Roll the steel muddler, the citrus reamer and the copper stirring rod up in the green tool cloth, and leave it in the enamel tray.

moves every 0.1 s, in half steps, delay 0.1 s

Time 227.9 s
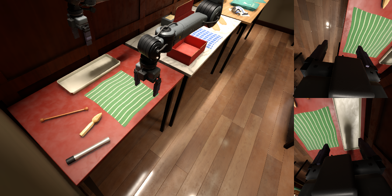C549 R416618451500600500420500561094e476571519 L503633380500600500420500560094e569570442

hold
B500501503
B501502512
B502504523
B503507535
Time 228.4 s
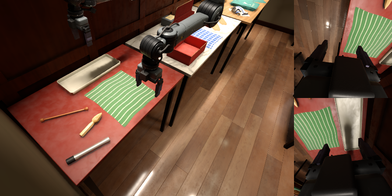C549 R418618448500600500419500559094e476571518 L506633379500600500419500559094e570570442

B503509545
B503511554
B504512562
B505514568
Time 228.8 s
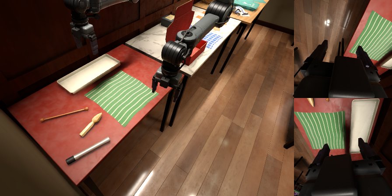C549 R430618426500600500411500546094e477571505 L528633372500600500411500546094e580570443

B505515572
B505515576
B505515577
B505515576
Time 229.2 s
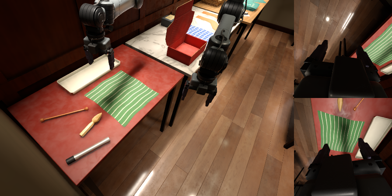C549 R451618401500600500404500528094e482571485 L557633366500600500404500528094e596570447

B504515573
B504514570
B504513564
B504511556
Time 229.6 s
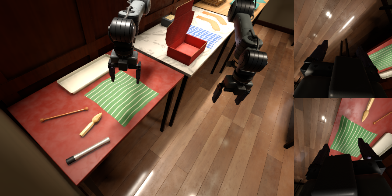C549 R484618375500600500400500503094e492571467 L596633368500600500400500503094e612570456

B503509547
B502507537
B502505526
B502503515
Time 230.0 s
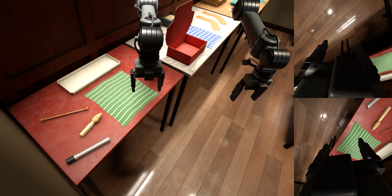C549 R504618365500600500401500490094e500571456 L616633373500600500401500490094e621570463

hold
hold
hold
hold
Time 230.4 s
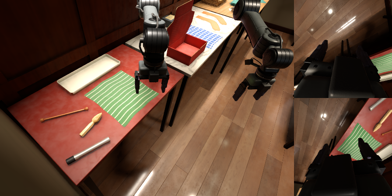C549 R507618364500600500401500488094e502571454 L618633374500600500401500488094e622570464

hold
R473502485494514502460
R445504470490528506460
R431504463488534508460
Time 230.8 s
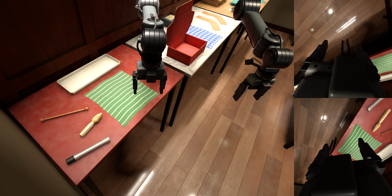C549 R503618362499600497400499495094e501571454 L618633374500600500401500488094e622570464

R433506461486534505462
R433506463484536505500
R431504463484536507500
R429504463486536507500
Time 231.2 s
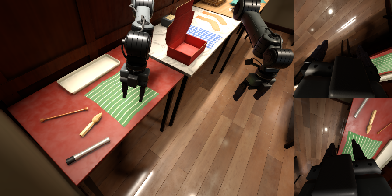C549 R488620354492599488403495522051e495570451 L618633374500600500401500488094e622570464

R431506463486534505500
R431504463486534505500
R431504465486534507500
R431504463486534507500
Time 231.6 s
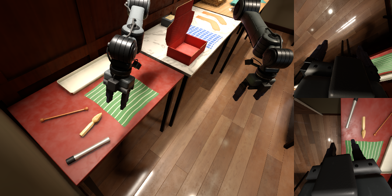C549 R472621346483597481412494548051e490568446 L618633374500600500401500488094e622570464

R431504465486534507500
R431504465486536505500
R431504465486536505500
R433504465486534507500
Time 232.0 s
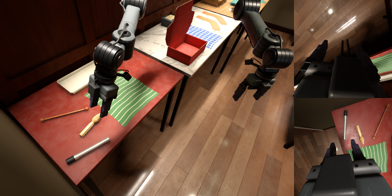C549 R457622338473594477429497570051e486565440 L618633374500600500401500488094e622570464

R441504470488530508500
R465502483492518504500
R488500496
hold
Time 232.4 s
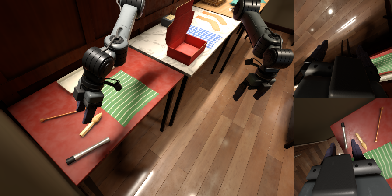C549 R447622332466591475442500582051e485561432 L618633374500600500401500488094e622570464

hold
hold
R500506500 L500506500
R500516500e500516498 L500516500e500516500
R500526500e498530500 L500526500e500532500
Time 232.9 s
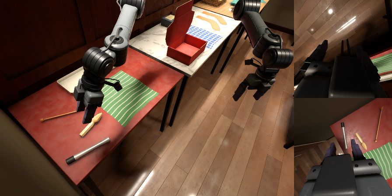C549 R447623333465591475442500582051e485561433 L618634374500600500401500488094e622570464

R500536500e498540500 L500536502e500540500
R500544500e500540498 L500546500e500540500
R500552500e502540498 L500552500e500540498
R500550500e502540498 L500548500e500540500
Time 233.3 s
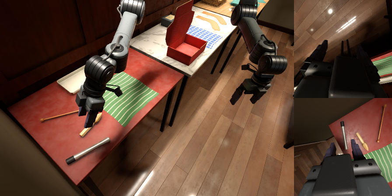C549 R447629333465591475442500582051e485569432 L618640374500600500401500488094e622578464

R500542500e500540498 L500542500e500540500
R500536500e500540500 L500536500e500540500
R500536500e500540500 L500538500e500540500
R500540500e500540500 L500542500e500540500
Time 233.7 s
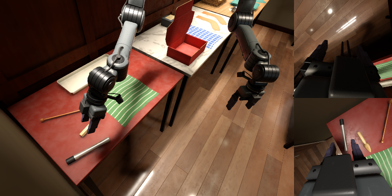C549 R447641333466591476442500582051e485578432 L618652374500600500401500488094e622586464

R500540500e498540500 L500538500e500540500
R500540500e498540500 L500538500e500540500
R500538500e500540500 L500538500e500540500
R500538500e500540500 L500540500e500540500
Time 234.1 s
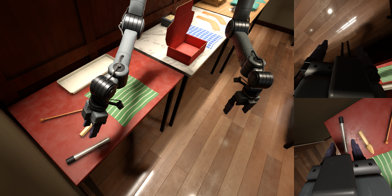C549 R447650333466591475442500582051e485587432 L618660374500600500401500488094e622595464

R500538500e500540498 L500540500e500540500
R500538500e500540500 L500538500e500540500
R500540500e500540500 L500540500e500540500
R500542500e500540500 L500540500e500540500
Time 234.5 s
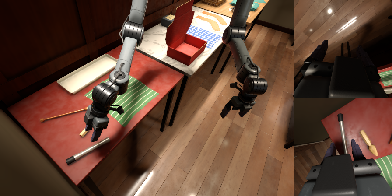C549 R447658333466591475442500582051e485595432 L618669374500600500401500488094e622604464

R500540500e500540498 L500540500e500540500
R500538500e500540500 L500538500e500540500
R500534500e498540500 L500534500e500540500
R500528500e496540502 L500528500e500540500
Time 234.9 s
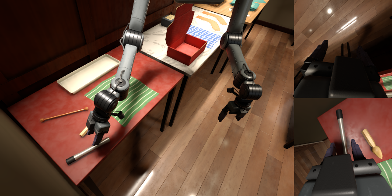C549 R447667333466591475442500582051e485604432 L618678374500600500401500488094e622613464

R500518500e496528502 L500518500e500530500
hold
hold
hold
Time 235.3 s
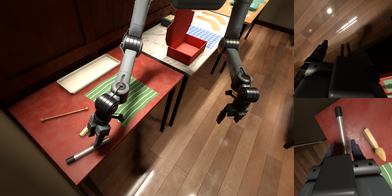C549 R447671333466591476442500582051e484610433 L618682374500600500401500488094e622619464

hold
R488520492500502500500
R477538483
R473546479500502500500
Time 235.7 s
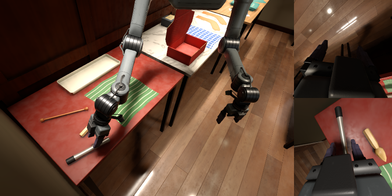C549 R447672332465591475442500582051e484609431 L618682374500600500401500488094e622619464

R475548481
R481546485
R486538489
R492522494
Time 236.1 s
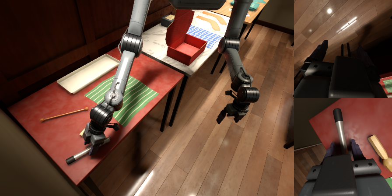C549 R440683328465591476444500583051e484603422 L618682374500600500401500488094e622619464

hold
hold
R500500502500500500460
R500500500500500500460
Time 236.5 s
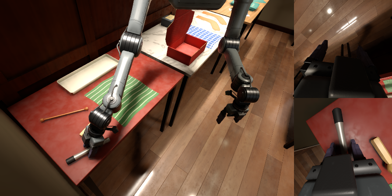C549 R439686327465591476443500582051e484601419 L618682374500600500401500488094e622619464

R500500500500500500460
hold
hold
R500500500500500500464
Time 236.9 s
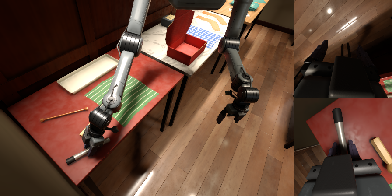C549 R439686327465591476443500582029e484601419 L618682374500600500401500488094e622619464

hold
hold
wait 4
R500474502
R502450508
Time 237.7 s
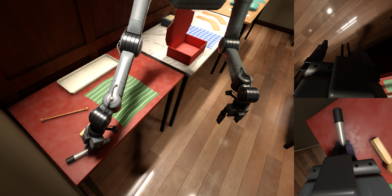C549 R439685327465591476443500582021e484601419 L618682374500600500401500488094e622619464

R509444534500498500500
R516450563500494500500
R523470587500492500500
R526490597500492500500
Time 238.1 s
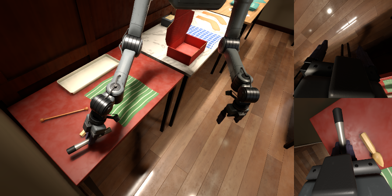C549 R442674337466591475441500581021e484610433 L618682374500600500401500488094e622619464

R526500599502490500500
R526502599502490500500
R524502599500490500500
R524502599500492500500
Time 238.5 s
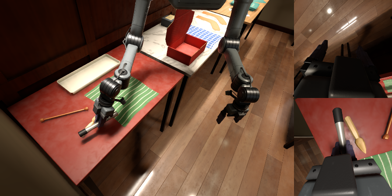C549 R448673358468591473435500576021e485619457 L618682374500600500401500488094e622619464

R526500597500492500500
R526500597500490500500
R526500597500490502500
R526502599500492502500
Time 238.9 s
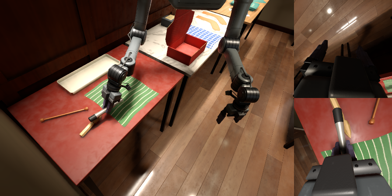C549 R454673380470591470430500571021e490621481 L618682374500600500401500488094e622619464

R526500599500492500500
R526500597502490500500
R526500597502490500500e546466594
R526502597500490500500e555458590
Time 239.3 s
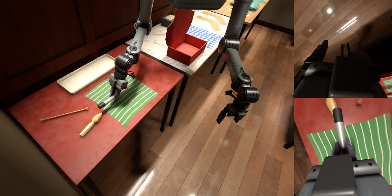C549 R459673399471591469426500567021e497616503 L618682374500600500401500488094e622619464

R524508595500492500500e551452586
R523518587500492500500e517448581
R516536557e494466550
R507552524e493490514
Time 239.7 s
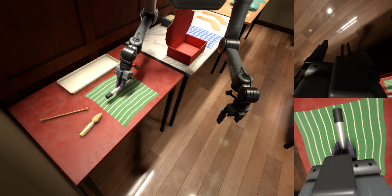C549 R465676422473591467421499561021e506606522 L619682374500600500401500488094e622619464

R504550504500498498500
R502536498500498498510
R498518500500500500500
hold
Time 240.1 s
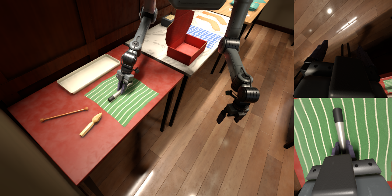C549 R466685423475591467420500561021e505605523 L618682374500600500401500488094e622619464

R500500500
hold
hold
hold
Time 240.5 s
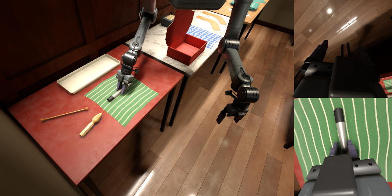C549 R465686423474591466421500561031e505606523 L618682374500600500401500488094e622619464

hold
R500472500
R498444496500500500519
R485436473500498500500
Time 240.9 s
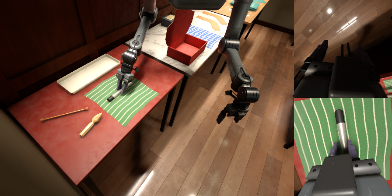C549 R465681423474591466421500561031e505605524 L618682374500600500401500488094e622619464

R472444445
R461466420500496500500
R456490408500494500500
R454500404500494500500
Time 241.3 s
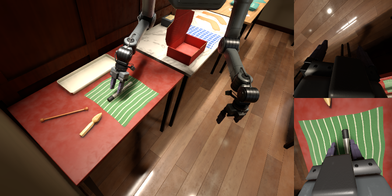C549 R459672410475591466419500559050e503610516 L618682374500600500401500488094e622619464

R452500404500494500500
R452500404500494500500
R452500404500494500500
R452500404500494500500
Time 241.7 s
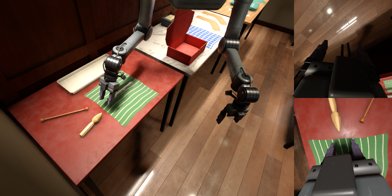C549 R448672389477591465416500555050e497619494 L618682374500600500401500488094e622619464

R454500406500494500500
R455500412500496500500
R461498422500496500500
R478498453
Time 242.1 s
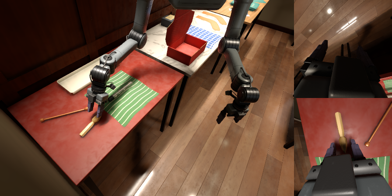C549 R438673369479591464414500552050e489621472 L618682374500600500401500488094e622619464

R493500486
hold
hold
R492516488 L498500498
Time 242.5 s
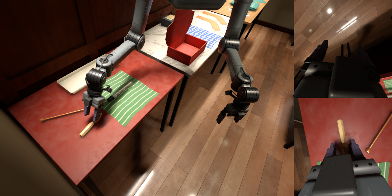C549 R436673365479591464414500551050e486620466 L618682374500600500401500488094e622619464

R487534475
R483542471500498502500
R485544473
R489542480
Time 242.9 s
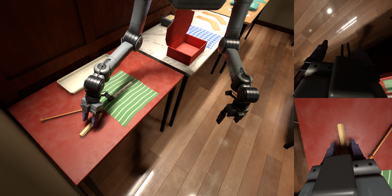C549 R433680360478591464413499550050e483619462 L618682374500600500401500488094e622619464

R493536486
R496520494
R500506498
hold
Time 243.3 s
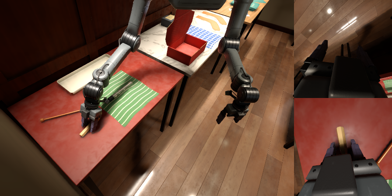C549 R432686357478591464413499550050e480618458 L618682374500600500401500488094e622619464

R500500500500500500460
R500500500500500500460
R500500502500500500460
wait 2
R500500498500500498460
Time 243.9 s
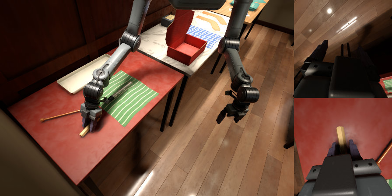C549 R432686357478591464413499550033e480618458 L618682374500600500401500488094e622619464

hold
R500500500
hold
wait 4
R500476502
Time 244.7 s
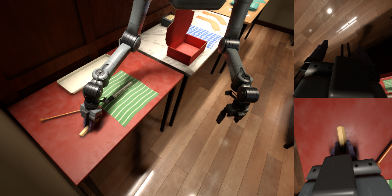C549 R432686357479591464413500550023e480618457 L618682374500600500401500488094e622619464

R504450508
R511442532500502500500
R522448559
R529470583500504500500
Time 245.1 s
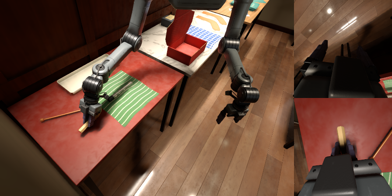C549 R433677360479591464414500550023e483619462 L618682373500600500401500488094e622619464

R532490593500506500500
R534500595500506500500
R532502595500504500500
R532502595500504500500 L500500500
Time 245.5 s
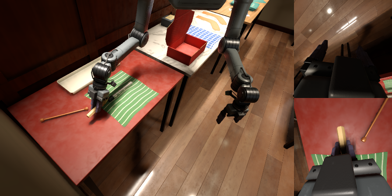C549 R440673379477591464416500554023e493621480 L618682374500600500401500488094e622619464

R532500595500506500500
R534500595500506500500
R534500595500504500500
R532500595500504500500e537464587
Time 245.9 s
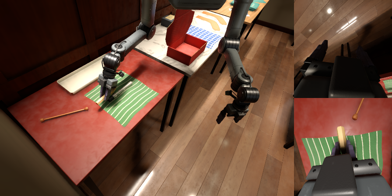C549 R446673398476591465417500556023e503618499 L618682374500600500401500488094e622619464

R532502593500506500500e508452598
R530508591500506500500e484442601
R529518583e474438591
R520538553500502500500e470460555
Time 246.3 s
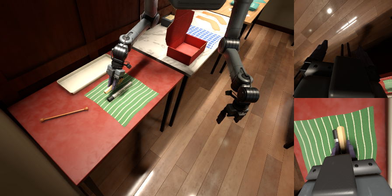C549 R453673419474590466420500560023e506608520 L618682374500600500401500488094e622619464

R509554522e477488515
R504550504e490504496
R502534500500500500510
R500518500500500500509
